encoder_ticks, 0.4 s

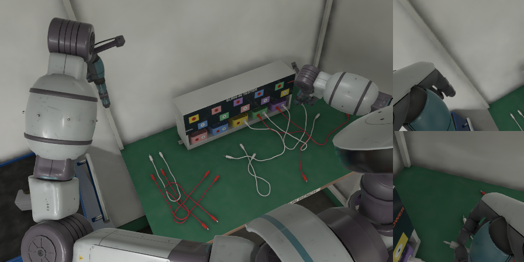R joints 52 51 -47 91 36 -95 134, 728 -452 118, 33 21 -92, -15 -95 -27, 0, tips 24 47 133, 27 70 135, 9 56 78. L joints 86 54 -35 101 64 -104 30, 686 376 605, 0 0 -100, -100 0 0, 84, tips 22 14 152, 22 -126 154, 8 -55 93. Torso joints 554. Base. Camera -124 405 1190, 64 -25 -73, -43 -90 -8
2645,2629,1512,3085,2462,970,3569,0,24,47,133,27,70,135,9,56,78,3024,2660,1652,3196,2781,867,2387,84,22,14,152,22,-126,154,8,-55,93,554,0,0,2048

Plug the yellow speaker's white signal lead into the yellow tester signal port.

2647,2626,1540,3059,2536,1049,3467,0,26,63,124,30,54,126,9,56,79,3024,2661,1652,3197,2780,867,2388,84,22,14,152,22,-130,153,8,-54,93,554,0,0,2048
